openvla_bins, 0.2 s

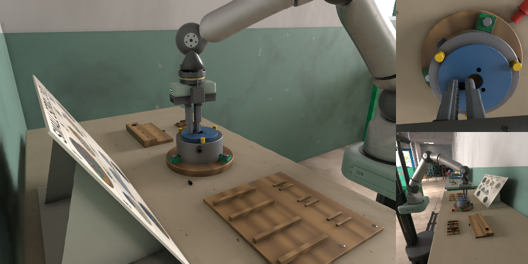R -12 -11 743, 2 94 34, 93 -14 33, 9. Camera 348, -2 -94 -35

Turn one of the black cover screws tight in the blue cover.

128 128 128 129 210 158 0
